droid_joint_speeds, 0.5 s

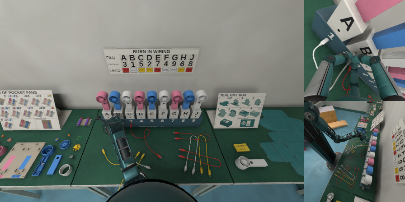R joints -27 16 96 16 -69 74, 595 224 137, 82 -5 -57, 23 -89 40, 1, tips 0 -13 151, 0 0 143, -11 7 151. Torso joints 716. Base. Head 0 46. Camera 109 0 813, 70 0 -72, 0 -100 0

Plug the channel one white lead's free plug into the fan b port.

[0.01, 0.02, -0.02, 0.01, 0.00, -0.01, 0.85, 0.000, 0.012, -0.012, -0.012, -0.008, -0.015, 0.014, -0.008, -0.018, 0.000, 0.000, 0.000, 0.000, 0.00, 0.00]
